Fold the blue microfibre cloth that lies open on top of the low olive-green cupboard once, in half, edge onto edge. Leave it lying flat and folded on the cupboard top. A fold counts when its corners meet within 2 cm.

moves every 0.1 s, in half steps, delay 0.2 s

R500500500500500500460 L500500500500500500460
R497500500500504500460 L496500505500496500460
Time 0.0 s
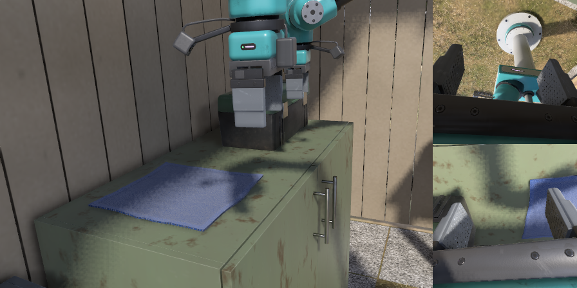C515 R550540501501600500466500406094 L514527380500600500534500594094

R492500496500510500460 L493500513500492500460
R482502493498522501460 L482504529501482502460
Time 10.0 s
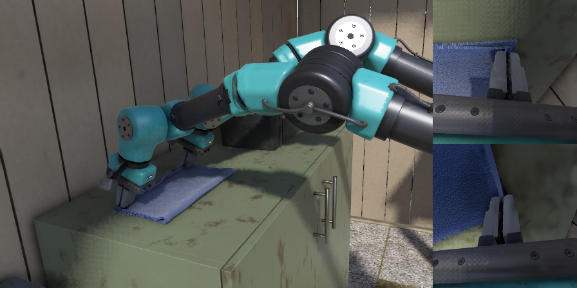C515 R472588517467593518418462543009 L441587454467593517418463544003

R494482502 L495480504
R499476498 L500474503
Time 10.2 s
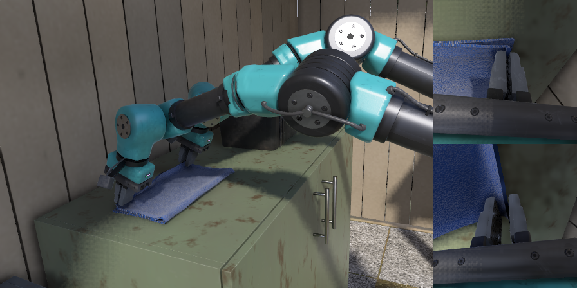C515 R471587518467593518418462543023 L440586455467593517418463544003

R506456495 L506458498502500499500
R515440493498500501500 L514440492504502499500
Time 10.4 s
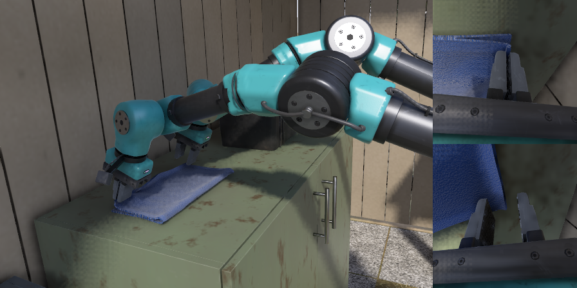C515 R471583517467593518418462543032 L440582455467593517418463544015

R531430484492496503500 L528428484508504497500
R546430475486492508500 L545428476512506493500
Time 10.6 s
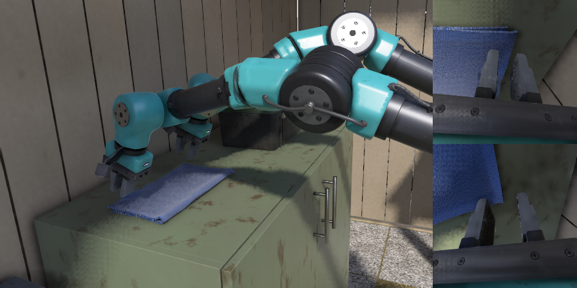C515 R472578517466593518418462544032 L441577454467593519418462544028

R558438468485492509500 L558440468515508491500
R567454466483494508500 L568452463517508489500
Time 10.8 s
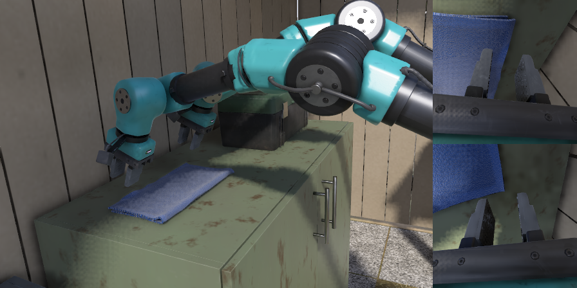C515 R477570514463592512418462543032 L446569452470592524418462544032

R568468463486494505500 L566466464514506492500
R560480469492496503500 L558478468
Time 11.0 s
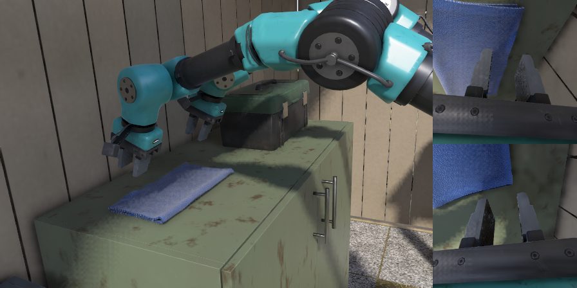C515 R484565510460591506418462543032 L453564448474592530418462544032

R543488477496498501500 L543490477503502498500
R529494485 L527494486
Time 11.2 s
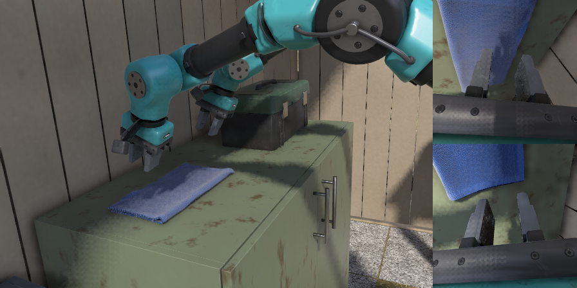C515 R492562506458591502418462543032 L461561443476591533419462544032

R512500493 L512500493
R503500498
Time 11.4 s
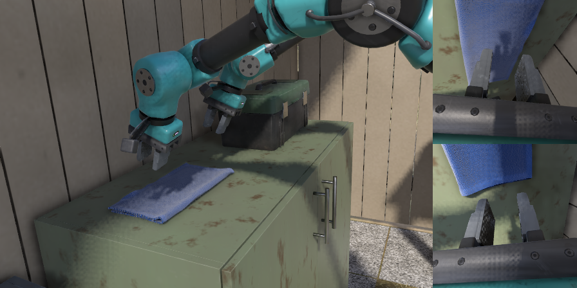C515 R494561505458591501418462543032 L463561442476591534418462544032

hold
hold
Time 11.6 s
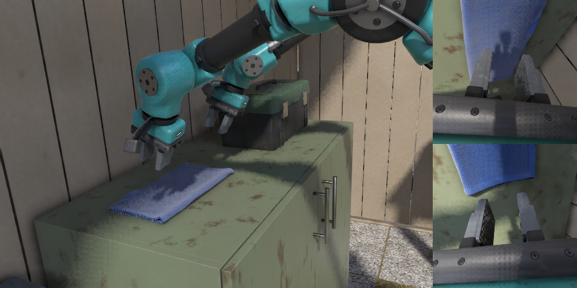C515 R495561505459591501418462543032 L464560442477591534418462544032

hold
hold
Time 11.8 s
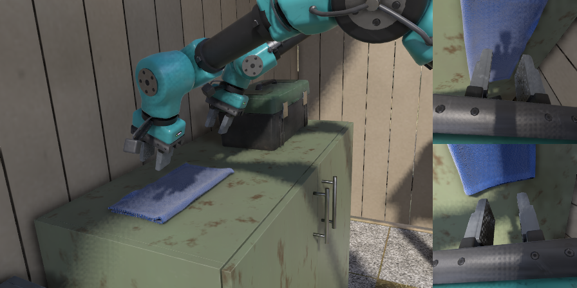C515 R495561505459591501418462543032 L464560442477591534418462544032

hold
hold
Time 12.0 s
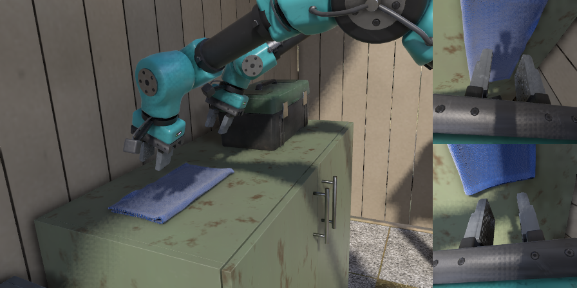C515 R495561505459591501418462543032 L464560442477591534418462544032

hold
hold
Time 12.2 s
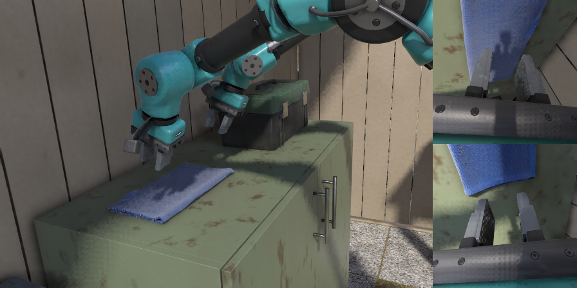C515 R495561505459591501418462543032 L464560442477591534418463544032

hold
hold
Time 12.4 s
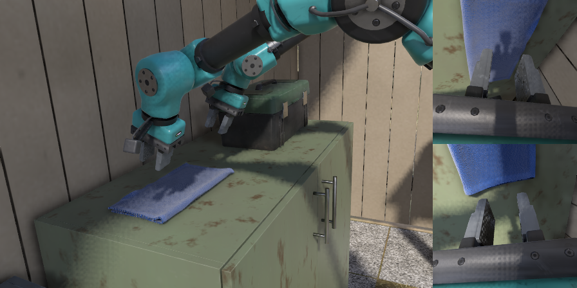C515 R495561505459591501418462543032 L464560442477591534418463544032

hold
hold
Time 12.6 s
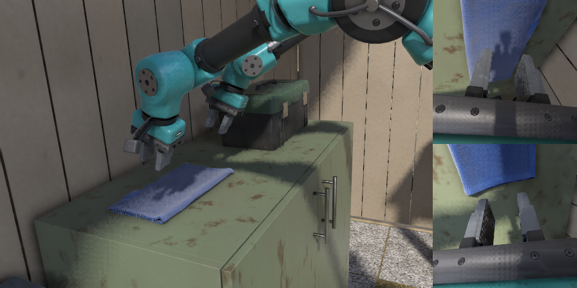C515 R495561505459591501418462543032 L464560442477591534418463544032

hold
hold
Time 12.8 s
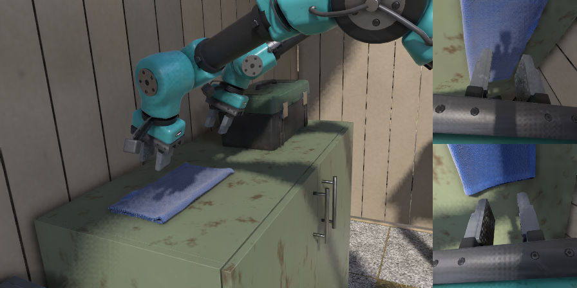C515 R495561505459591501418462543032 L464560442477591534418463544032

hold
hold
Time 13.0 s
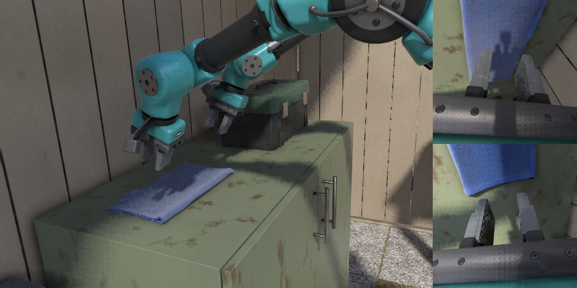C515 R495561505459591501418462543032 L464560442477591534418463544032

done
